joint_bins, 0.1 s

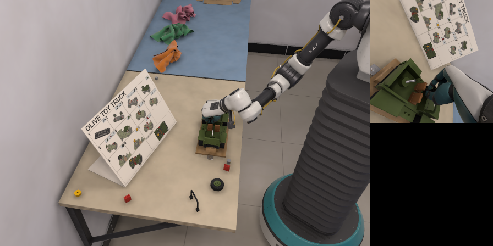R joints 4 23 88 -20 -88 51, 367 -498 880, -31 -20 -93, 51 -86 1, 0, tips 15 37 124, 16 55 126, 6 44 68, -10 41 61, -22 40 55. Torso joints 448. Base. Camera 1227 88 1877, -54 -46 -70, -64 77 -1

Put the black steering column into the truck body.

128 128 128 128 128 128 1 130 128 128 128 128 128 128 128 128 128 128 128 128 128 128 128 128 128 128
